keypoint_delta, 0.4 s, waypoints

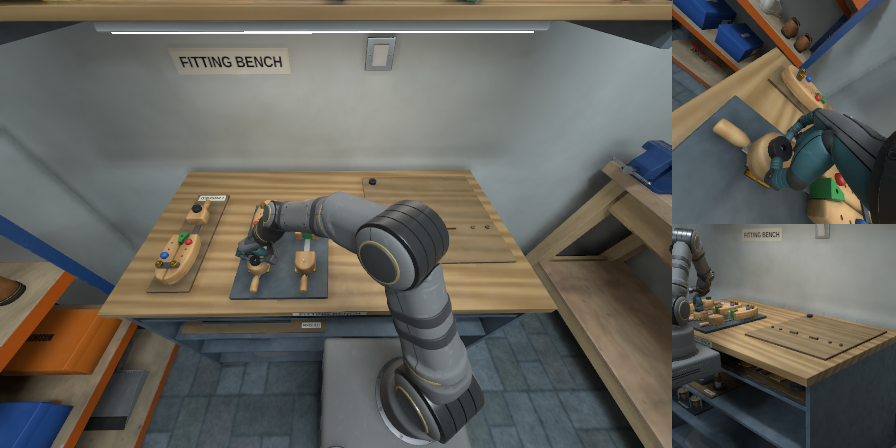R -227 570 351, 1 100 0, -99 1 14, 14, tips 14 20 91, 15 57 91, 6 36 56. Base. Head 0 49. Camera 625, 0 76 65, 100 0 0

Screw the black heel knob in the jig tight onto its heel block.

R501501499479501489519500510t501508497i502491497m500501498 B500500500
